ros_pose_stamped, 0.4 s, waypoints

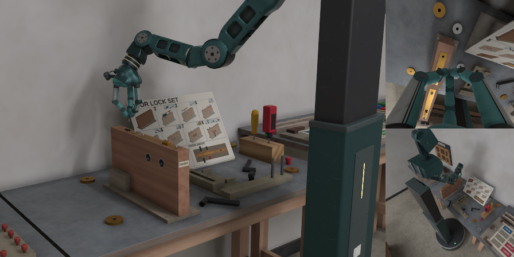R 566 201 263, -1 0 -100, -35 -94 0, 4, tips 0 -11 152, 9 5 152, -9 5 152. Base. Camera -689 1244 592, 66 -72 -23, -74 -68 0
pose: {position: {x: 0.5657, y: 0.2009, z: 0.2628}, orientation: {x: 0.984, y: -0.179, z: -0.006, w: 0.001}}
gripper: {position: 0.0039}
thumb: {thumb_x: 0.0000, thumb_y: -0.0106, thumb_z: 0.1518}
index: {index_x: 0.0085, index_y: 0.0049, index_z: 0.1522}
middle: {middle_x: -0.0089, middle_y: 0.0051, middle_z: 0.1521}
base: {forward: 0.0000, left: 0.0000, turn_left: 0.000}

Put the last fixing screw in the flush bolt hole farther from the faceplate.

pose: {position: {x: 0.5864, y: 0.2225, z: 0.2529}, orientation: {x: 0.978, y: -0.208, z: 0.001, w: 0.001}}
gripper: {position: 0.0000}
thumb: {thumb_x: 0.0000, thumb_y: -0.0024, thumb_z: 0.1479}
index: {index_x: -0.0007, index_y: -0.0012, index_z: 0.1468}
middle: {middle_x: 0.0004, middle_y: -0.0010, middle_z: 0.1469}
